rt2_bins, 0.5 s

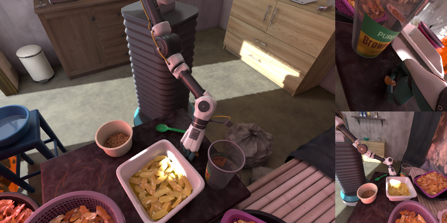R 523 -443 -3, 0 0 -100, 18 -98 0, 9, tips 17 26 107, 18 57 108, 6 44 67, -9 41 60, -21 40 54. Camera 696 -821 701, -43 52 -73, 78 63 -1

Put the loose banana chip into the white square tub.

0 127 129 145 128 128 128 238 128 128 128 128 128 128 128 128 129 128 128 129 128 128 128
